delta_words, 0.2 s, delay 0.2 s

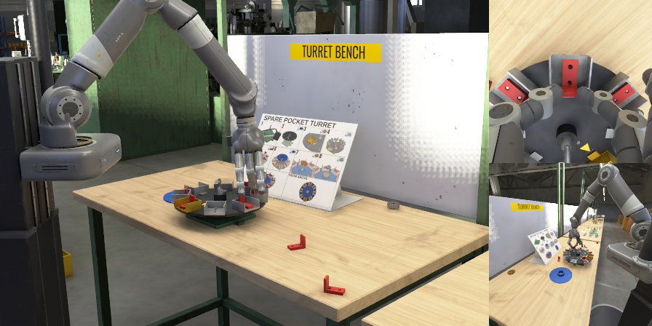R 13 475 1745, 9 99 -5, -7 -4 -100, 16, tips 0 -22 175, 30 98 175, 0 17 177, -30 95 176. Base. Camera 1450, -1 23 97, 100 3 0

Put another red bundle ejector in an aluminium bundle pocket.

R left 1 down 2 away 1 tipright 2 close 15t500515494i500500500m500476489r500500500 B500500500
